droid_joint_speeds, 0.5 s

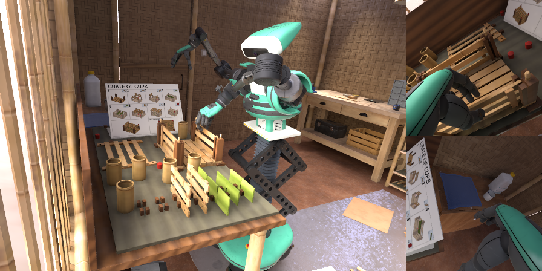R joints 127 88 -76 118 -102 110 -125, 387 -420 380, 0 1 -100, 82 -57 -1, 96, tips 15 -12 123, 21 106 124, 4 106 125, -13 107 122, -28 104 102. L joints -55 144 63 141 57 -73 122, 374 28 135, 3 -17 -98, -99 -11 -1, 20, tips 16 -31 125, 22 -67 125, 4 -65 126, -10 -40 66, -21 -39 59. Torso joints 241. Base. Camera 793 1184 512, -32 -89 -32, -95 31 8

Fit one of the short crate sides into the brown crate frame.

[0.00, 0.00, 0.00, 0.00, 0.00, 0.00, 0.00, 0.00, 0.000, 0.000, 0.000, 0.000, 0.000, 0.000, 0.000, 0.000, 0.000, 0.000, 0.000, 0.000, 0.000, 0.000, 0.000, 0.17, -0.07, 0.15, -0.01, 0.30, -0.01, -0.15, 0.75, 0.000, 0.000, 0.000, 0.002, 0.007, 0.000, 0.002, 0.000, -0.002, 0.000, 0.000, 0.000, 0.000, 0.000, 0.000, 0.000, 0.000, 0.000, 0.000]
